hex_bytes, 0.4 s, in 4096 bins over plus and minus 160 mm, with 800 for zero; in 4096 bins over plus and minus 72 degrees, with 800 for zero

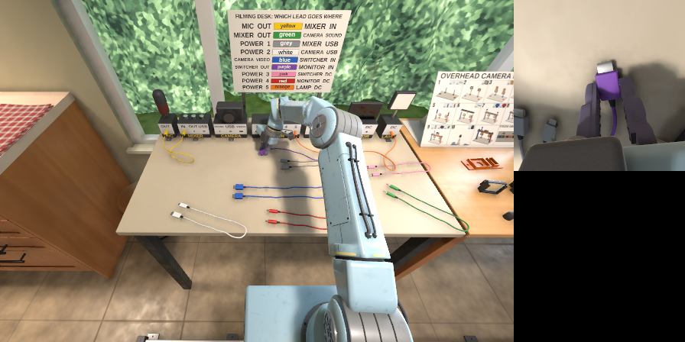R 35 653 678, -28 94 -18, -51 1 86, 20. Base. Head 0 49. Camera 1468, 0 75 66, 100 0 0

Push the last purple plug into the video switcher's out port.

8467BE64B7E97E2851FFF800800800800800
